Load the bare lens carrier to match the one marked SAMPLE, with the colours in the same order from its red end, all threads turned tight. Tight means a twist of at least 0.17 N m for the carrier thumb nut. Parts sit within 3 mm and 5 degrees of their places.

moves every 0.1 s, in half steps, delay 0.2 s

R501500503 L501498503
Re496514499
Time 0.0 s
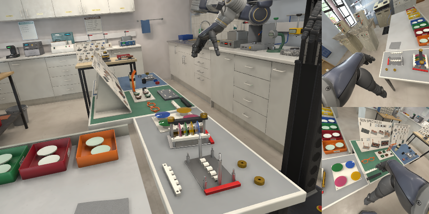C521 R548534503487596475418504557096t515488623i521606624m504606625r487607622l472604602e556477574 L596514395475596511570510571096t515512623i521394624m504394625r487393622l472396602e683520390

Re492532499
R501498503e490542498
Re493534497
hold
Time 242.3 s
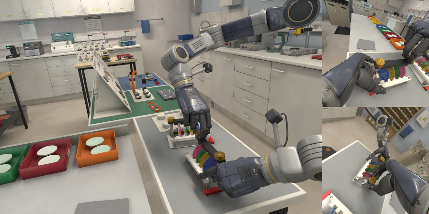C521 R523577397500600501526500404018t514530624i524563625m507562625r490540561l479539555e554515485 L531593369479564574596501527061t516504625i516402626m506455563r489457556l478458551e644571323

R503498499499566502500
R503498499498560499500e504486506
R503500497498562499500t504515496r500501499l500501499e514546508
R503500497500570500500e520592499
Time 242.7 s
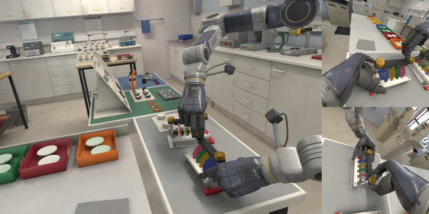C521 R523577397500600501469501405017t514530624i524563625m506560624r490541557l478540552e557504491 L531593369479564574596501527061t516504625i516402626m506455563r489457556l478458551e643571323

R503500499500576500500
R501500498500586500500r500501499
R501498498500596500500
R501498498500602500500e469560418
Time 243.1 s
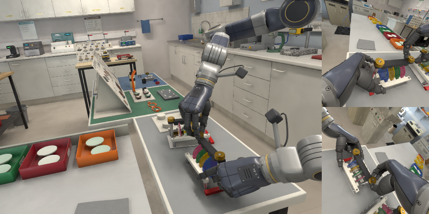C521 R523577397500600500421500439017t514530624i524562625m506560624r490542557l478541551e560522489 L531593369479565573596501527061t516504625i516402626m506455563r489457556l478458551e643571323

R501500498503602499500
R501498498502572501500
R501498498502532501500
R500500500
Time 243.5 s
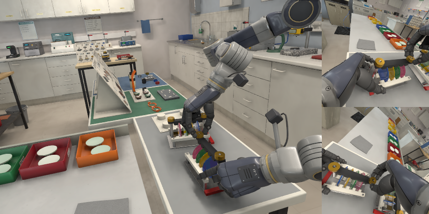C521 R523577397500600499400500502017t514529624i524562625m506560624r490543556l478541551e555532476 L531593369479564574596501527061t516504625i516401626m506455563r489457556l478458551e643571323

Rt506516495m500497498
Rt506515496i498493498m500497499
Rt502507499i499497499m500499500
R501500498503498499500t499500500i501500500m500500501
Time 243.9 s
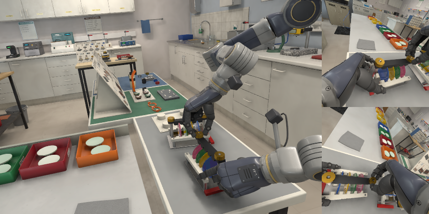C521 R523577397500600499401500515017t514529624i524562625m506560624r490543556l478541551e554534471 L531593369479564574596501527061t516504625i517401626m506455563r489457556l478458551e643571323

R501500498503468499500t500498500i501502500m500502500e504480529
R501502498500426500500t500498500i500503500m500503500
R502502501500402500500t501499500e533454589
R503500503500398500500i500502500m500502500
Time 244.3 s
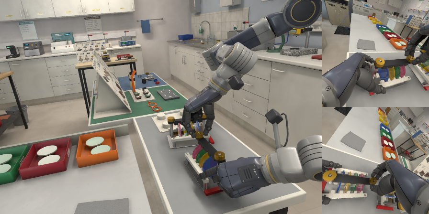C521 R523576397500600500400500505020t513527625i525562625m505561625r490543556l478541551e554532474 L531593369479564574596501526061t516504625i517401626m506455563r489457556l478458551e643571323

R503498503500406500500e519436558
R502500501498418499500i500501500m500502500r500499501l500499501
R502500501498426499500t501501500i500501500r500497503l500499504
R502498501500430500500m501502500r500498506l500499503e490448505
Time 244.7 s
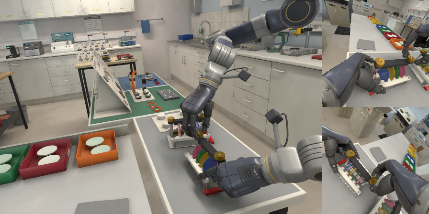C521 R523577396500600501428500431024t513526625i524565625m506564625r490542556l478541551e560517492 L531593369479565574596501527061t516504625i517401626m506455563r489457556l478458551e644571323

R500498500500434500500
R498498499498436499500l501500502
R503498499498432499500m500501501r500501503e486516480
R504498500498424499500i499501500r500501503
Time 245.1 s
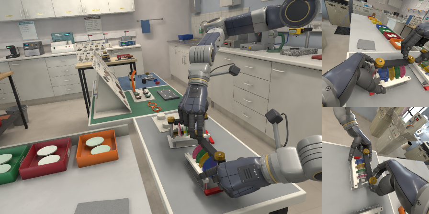C521 R523577397500600501472501404025t514526625i524566625m506566625r490540562l478540554e558511491 L531593369479564574596501526061t516504625i517401626m506455563r489457556l478458551e644571323

R503498499500418500500t501500500r500500502l500500502e472524455
R503500499500410500500r500500502
R503500499500402500500l500500502e452500422
R504500500500398500500r500500501
